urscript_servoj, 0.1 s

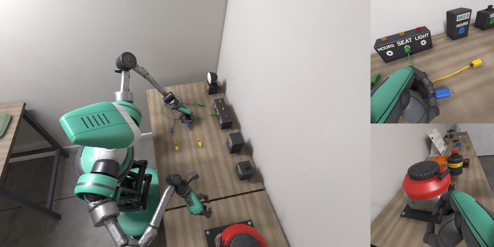R joints 98 54 -78 127 -145 106 -29, 571 -200 172, 69 19 -70, 26 -97 0, 7, tips 18 31 106, 18 63 108, 6 44 74, -10 40 66, -22 39 60. L joints 28 127 -50 131 -134 -2 -86, 418 359 23, 11 -45 -89, -97 -23 -1, 0, tips 18 -37 106, 20 -53 108, 6 -44 68, -10 -40 61, -21 -40 55. Torso joints 157. Base. Camera 486 -468 1185, -6 58 -81, 100 9 0
servoj([1.7140, 0.9343, -1.3534, 2.2079, -2.5239, 1.8586, -0.5136]) # right
rq_move(236) # right
set_thumb([0.018, 0.031, 0.106]) # right
set_index([0.018, 0.063, 0.108]) # right
set_middle([0.006, 0.044, 0.074]) # right
set_ring([-0.010, 0.040, 0.066]) # right
set_little([-0.022, 0.039, 0.060]) # right
servoj([0.4817, 2.2110, -0.8800, 2.2919, -2.3362, -0.0382, -1.5011]) # left
rq_move(255) # left
set_thumb([0.018, -0.037, 0.106]) # left
set_index([0.020, -0.053, 0.108]) # left
set_middle([0.006, -0.044, 0.068]) # left
set_ring([-0.010, -0.040, 0.061]) # left
set_little([-0.021, -0.040, 0.055]) # left
set_torso([0.157])
set_base([0.000, 0.000, 0.0000])

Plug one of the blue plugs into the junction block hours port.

servoj([1.7141, 0.9322, -1.3538, 2.2075, -2.5240, 1.8600, -0.5132]) # right
rq_move(235) # right
set_thumb([0.018, 0.031, 0.107]) # right
set_little([-0.021, 0.038, 0.059]) # right
servoj([0.7800, 2.1575, -1.1056, 2.3150, -2.2775, 0.0376, -1.4669]) # left
rq_move(254) # left
set_thumb([0.018, -0.043, 0.104]) # left
set_index([0.020, -0.048, 0.105]) # left
set_middle([0.007, -0.044, 0.065]) # left
set_ring([-0.010, -0.041, 0.059]) # left
set_little([-0.021, -0.040, 0.054]) # left
set_base([0.000, 0.000, -0.0002])
